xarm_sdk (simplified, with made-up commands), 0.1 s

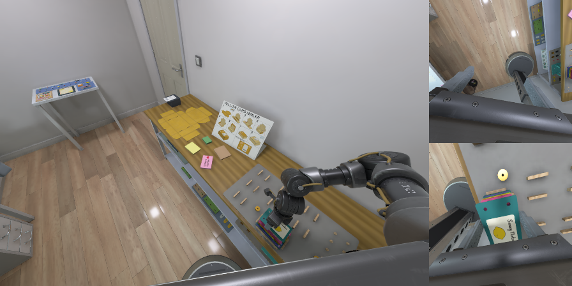R 298 -301 103, 0 0 -100, 56 -83 0, 77. L 348 468 570, 0 0 -100, 0 -100 0, 110. Base. Head -7 46. Camera 130 -10 820, 69 -9 -72, -12 -99 0
right.set_servo_cartesian([297.5, -300.7, 102.6, 179.8, 0.1, 33.8])
right.set_gripper_position(597)
left.set_servo_cartesian([348.3, 468.1, 569.9, 180.0, 0.0, 0.0])
left.set_gripper_position(850)
base.move(0.0, 0.0, 0.0)
head.move(-7.1, 45.9)

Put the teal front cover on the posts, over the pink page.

right.set_servo_cartesian([295.6, -300.3, 95.1, 179.9, 0.1, 34.0])
right.set_gripper_position(587)
left.set_servo_cartesian([348.7, 467.9, 569.9, 180.0, 0.0, 0.0])
